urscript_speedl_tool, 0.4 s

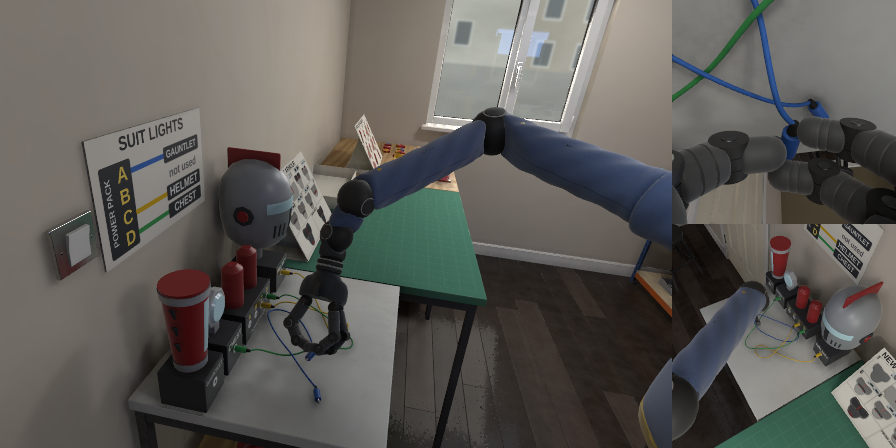R -10 634 712, -16 83 -53, 91 -7 -40, 0, tips 0 -10 158, 15 18 162, -15 0 157. Base. Camera 707, 3 41 91, 100 -8 0

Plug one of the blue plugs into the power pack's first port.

speedl(in_tool([0.015, -0.134, -0.057, 0.59, -0.08, 0.93]), a=5)
rq_move(254)
set_thumb([0.000, 0.016, -0.013])
set_index([0.000, -0.014, -0.009])
set_middle([0.000, -0.014, -0.008])
set_base([0.000, 0.000, 0.000])
